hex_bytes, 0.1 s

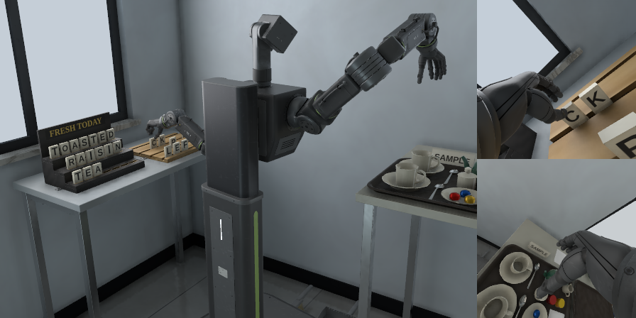R 602 293 1633, 0 100 0, 71 0 71, 81, tips 13 -10 103, 18 89 104, 3 90 105, -11 90 102, -24 88 86. L -423 647 2308, -38 88 27, 71 47 -52, 21, tips 13 -22 104, 20 -57 106, 6 -56 106, -9 -34 55, -19 -34 49. Base. Camera 713, -1 32 95, 100 3 0

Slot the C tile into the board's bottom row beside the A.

8008008008008008000008008008008008008008008008008008008008008008007F7827846800800800C3A8007E38008018368007FA822800800800800800800800800800800
